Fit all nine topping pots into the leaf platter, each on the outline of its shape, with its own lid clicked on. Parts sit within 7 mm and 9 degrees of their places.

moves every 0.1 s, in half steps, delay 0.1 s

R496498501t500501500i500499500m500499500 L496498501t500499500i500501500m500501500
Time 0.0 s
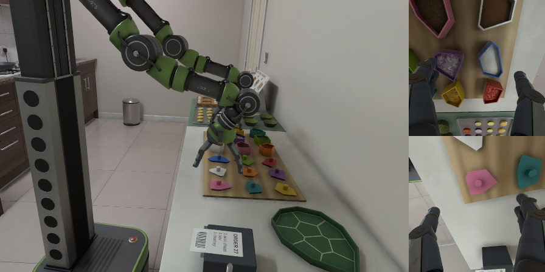C521 R516606454500600500599500487126t500425646i512574647m488574647e453520463 L531606564500600500401500513126t500575645i512426647m488426647e467520572

R497496494498504498500t500509500i500491500m500491500 L499498506502496498500t500491500i500509500m500509500
R500496484495510497500t500512500i500488500m500488500 L502496514503490495500t500488500i500512500m500512500
R500492458488530490500t500511500i500489500m500489500 L508494537508472489500t500489500i500511500m500511500
R501486423479552483500t500510499i500490499m500490499 L512490565515450480500t500489500i500511500m500511500
R490476390472576478500t500511500i500489500m500489500 L508484594522426470500t500489500i500511500m500511500
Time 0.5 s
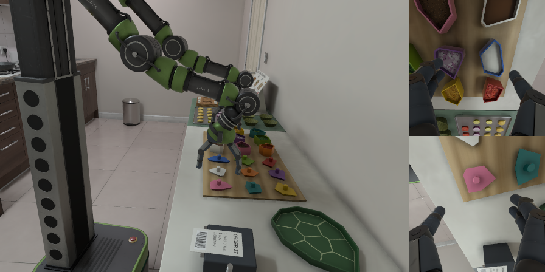C521 R517606450503600496597496477107t500437646i512561647m488561647e450523461 L532606567503600503400503504107t500563646i512438647m488438647e465523575

R478464368468594475500t500511500i500489500m500489500 L501474615523410466500t500489500i500511500m500511500
R459456363468606475500t500512500i500488500m500488500 L484464624523400466500t500489500i500511500m500511500
R441448365470610474500t500511500i500489500m500489500 L466456624522396468500t500489500i500511500m500511500
R423444378474612478500t500511500i500489500m500489500 L447450617518392471500t500489500i500511500m500511500
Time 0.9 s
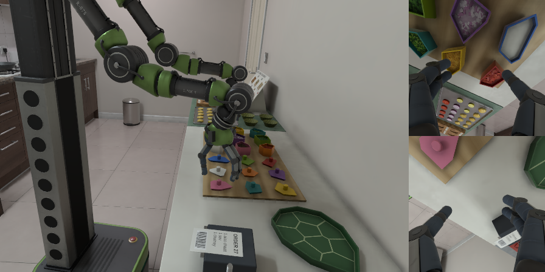C521 R514600429509596475571476434080t500451646i512548647m488548647e437531455 L533602586515596521413523457081t500550646i512451647m488451647e451533582

R409438390479614479500t500511500i500488500m500488500 L430444610514390474500t500489500i500511500m500511500
R395436407485614480500t500512500i500488500m500488500 L414438598509390476500t500489500i500512500m500512500
R383432425489614481500t500512500i500488500m500488500 L399434584505390479500t500488500i500512500m500512500
R374430444493614481500t500512500i500488500m500488500 L387430568499392480500t500488500i500512500m500512500
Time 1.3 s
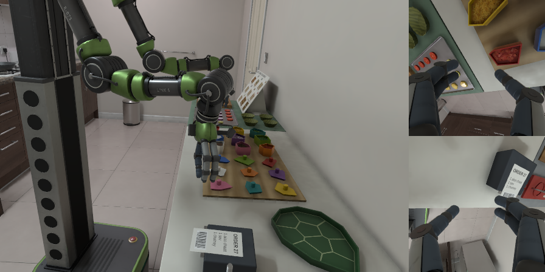C521 R499590410499592461513462409053t500464646i512535647m488535647e422539454 L521592605511592537459538417055t500537646i512464647m488464647e435541586

R371426461499614482500t500504499i500496499m500496499 L379426553495392482500t500496499i500503499m500503499
R368424482503612479500t500514496i500489497m500489497 L372422536489394483500t500486496i500511497m500511497
R368422500509610480500t500504499i500497499m500497499 L367418520485394484500t500497499i500502499m500502499
R371420517513608478500t500513497i500490498m500490498 L365414500480396485500t500487497i500510498m500510498
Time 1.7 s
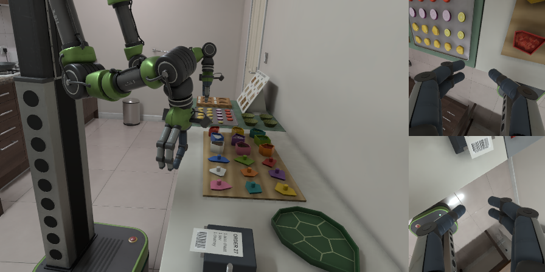C521 R477578404485593466451463421031t500476644i512524645m488524645e407544457 L501580613497593536519536409033t500525644i512475645m488475645e417546586

R377416533517606477500t500497502i500501502m500501502 L362408484476398485500t500502502i500501502m500501502
R388416547521600477500t500505499i500496500m500496500 L370408471472406486500t500494499i500505500m500505500
R401418555523592476500t500494502i500503501m500503501 L381410461472414486500t500487495i500511497m500511497
R425432552521572481500 L405426462474432490500t500503501i500498500m500498500
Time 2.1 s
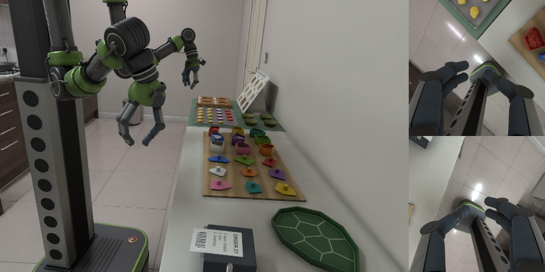C521 R457564410484598486410480461024t500480644i512521646m488521646e394546464 L479565610490598518569520430024t500520644i512479646m488479646e401547580

R449452540516550485500i500503501m500503501 L437446469481452493500
R473474524509528493500 L465470481490474498500
L484486490496488499500
R497496505 L495496497498496500500i500499501m500499501
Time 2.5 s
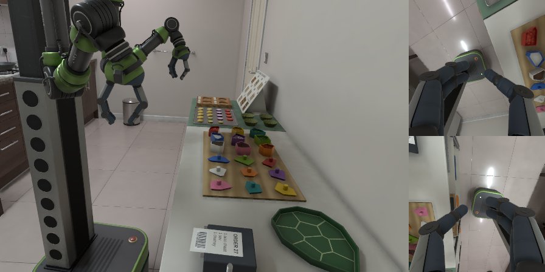C521 R449556416490600498401490486031t500475645i512523647m488523647e390547469 L469556605492599506586510449029t500523645i512477646m488477646e395547577

hold
Lt500501500
hold
hold
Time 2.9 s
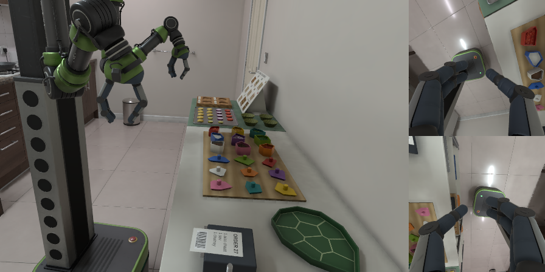C521 R449556416490599499401490487031t500475645i512524647m488524647e390547469 L469556605491599505586510450031t500524645i512476647m488476647e395547577

hold
R496498501 L496498501
L494498503
hold
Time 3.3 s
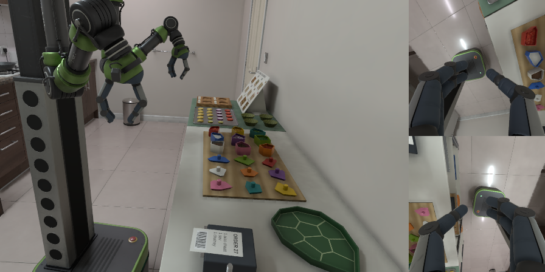C521 R449556416490599498401490487031t500475645i512524647m488524647e390547469 L468556605491599505586510450031t500525645i512477647m488477647e395547577

hold
hold
hold
B504498502
L498500500 B514493507
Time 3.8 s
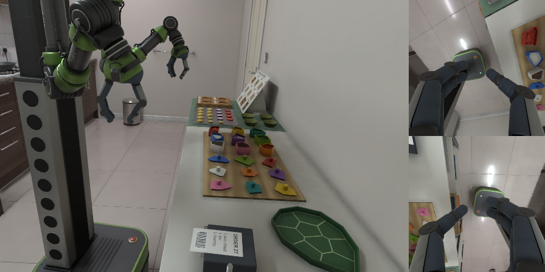C521 R449556416490599498401490487031t500475645i512524647m488524647e390547468 L468556605491599505586510450031t500525645i512477647m488477647e395547577

R500500498 B528486513
B540481519
B548477523
B551475525
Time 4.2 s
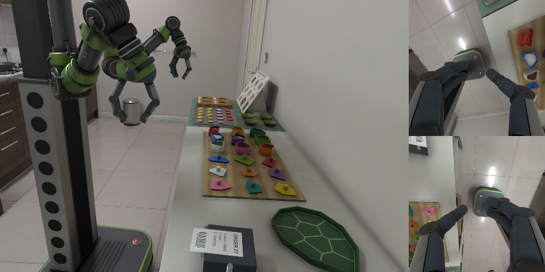C521 R465555412491600498402490483031t500475645i512524647m488524647e408547460 L475556602492600504588509454031t500525645i512477647m488477647e407547569

B549476524
B542480521
B532485516
B519491509
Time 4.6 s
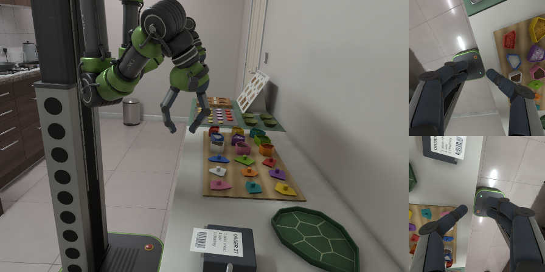C521 R494557405490599498403489476031t500475645i512524647m488524647e429547451 L492556595490599504591511460031t500525645i512477647m488477647e421547559

hold
hold
hold
R500500500
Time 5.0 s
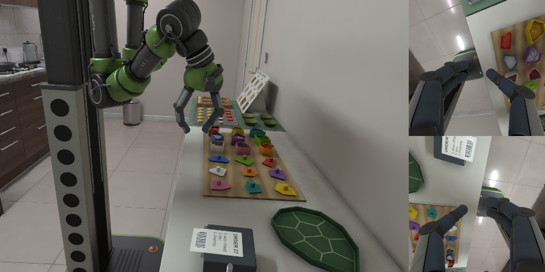C521 R495556406490600497404490475031t500475645i512524647m488524647e431547451 L492556595491600504592510461031t500525645i512477647m488477647e422547558

hold
hold
hold
hold
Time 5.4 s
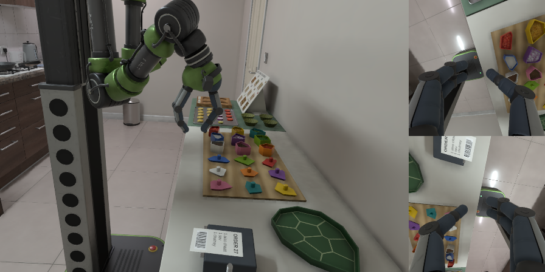C521 R496556405490599497404490475031t500475645i512524647m488524647e431547450 L493556595491599504592510461031t500525645i512477647m488477647e423547559

hold
R494498502
R498506500e502506500 L498506500e502506502
R500520500e502520498 L500520500e502520502
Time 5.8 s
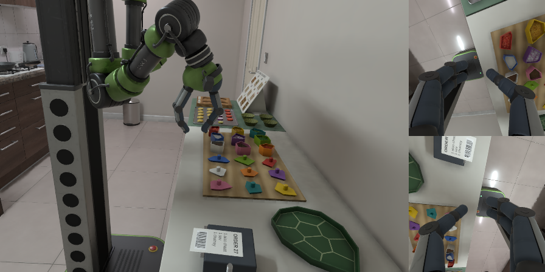C521 R496556406490600497404490475031t500475645i512524647m488524647e431547450 L492556595491600504592510461031t500525645i512477647m488477647e423547558

R500538500e500538500 L502538500e500538500
R500554500e498550502 L500554500e496548498
R498564500e494554504 L498564500e494552496
R496562500e496554504 L496564500e494554496
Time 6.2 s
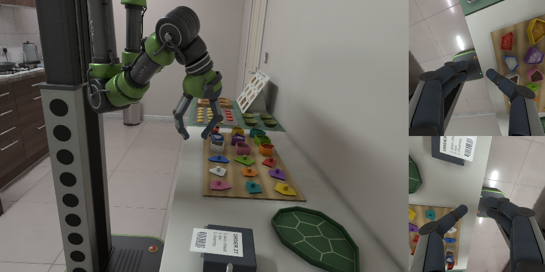C521 R496563405490599497404490475031t500475645i512524647m488524647e431554451 L493563595491599504592510461031t500525645i512477647m488477647e422554558

R496558500e498554502 L496558500e498554498
R498552500e500554500 L498552502e500554500
R500550500e500554500 L498552502e502554500
R500546500e502554498 L498548500e502554502
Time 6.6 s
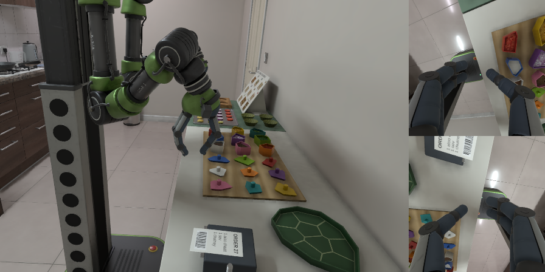C521 R496573405490599497404490475031t500475645i512524647m488524647e431563451 L493573595491599504592510461031t500525645i512477647m488477647e422563558

R498538500e506552494 L498538500e508554506
hold
hold
hold
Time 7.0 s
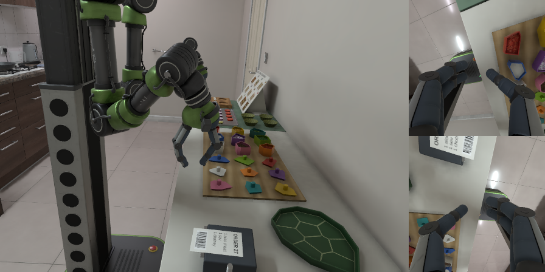C521 R496579405490599497404490475031t500475645i512524647m488524647e432570450 L493579595491599504592510461031t500525645i512477647m488477647e423569559

hold
L502502490500502500500
L507500476500506500500
L522500441500516500500
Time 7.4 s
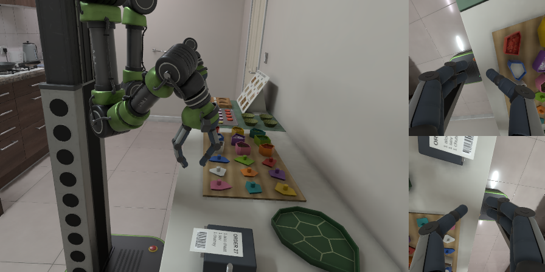C521 R496579405490599497404490475031t500475645i512524647m488524647e431569450 L493579594491599504591510461031t500525645i512477647m488477647e423569559

L535500407500526500500
L548500375500534500500
L556500356500540500500
L560498346498542498500
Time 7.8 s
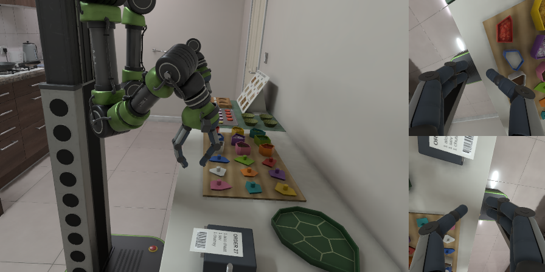C521 R496579405490599497404490475031t500475645i512524647m488524647e431569450 L499579579491599506585511448031t500525645i512477647m488477647e422569561

L562498342498544498500
L562498340496544498500
L562500340498544500500
L562500340498544500500
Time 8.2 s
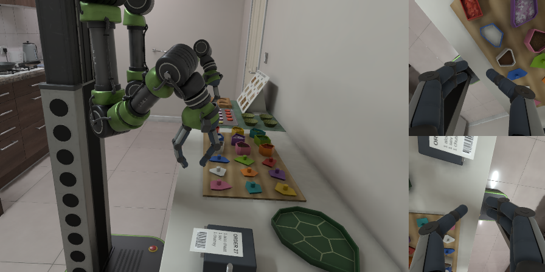C521 R496579405490599497404490475031t500475645i512524647m488524647e431569450 L510579553493599508569511428031t500525645i512477647m488477647e432570563

L562498340498544500500
L562498340496542500500
L562498340496542500500
L562500342496542498500
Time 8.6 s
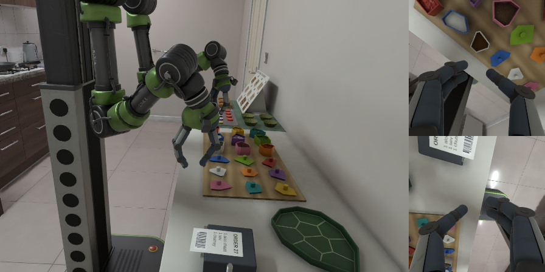C521 R496579405490599497404490475031t500475645i512524647m488524647e431569450 L521579527494599510549512414031t500525645i512477647m488477647e448568557

L562504342498544498500
L562520342498544498500
L562540342498544500500
L562570342498544500500
